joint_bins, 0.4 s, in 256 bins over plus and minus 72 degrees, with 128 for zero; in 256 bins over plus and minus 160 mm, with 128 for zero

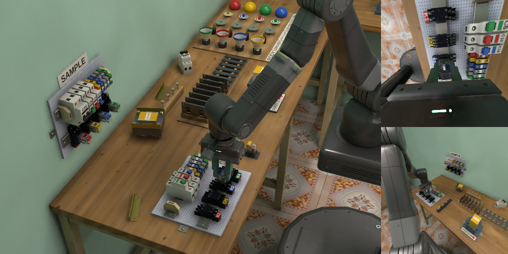R joints -54 43 89 0 48 145, 398 363 73, 0 0 -100, 100 -1 0, 26. Torso joints 465. Base. Camera 48 1303 1058, 33 -70 -63, -92 -40 -3

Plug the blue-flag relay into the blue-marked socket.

128 129 128 128 127 128 0 128 128 128 128
